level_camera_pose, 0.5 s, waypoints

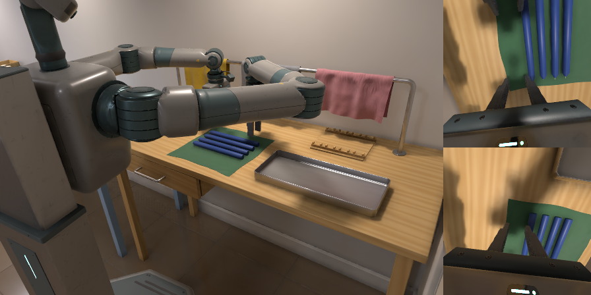R 86 574 1170, -5 100 3, -60 0 -80, 44. L -53 563 1279, 0 100 -1, -60 0 -80, 44. Base. Camera 1419, -4 48 88, 100 8 0
R521643543495600503440500420044 L487641570500600499440500420044 B500500500

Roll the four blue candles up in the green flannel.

R524652543499600500440500420044 L489651570501600500440500420044
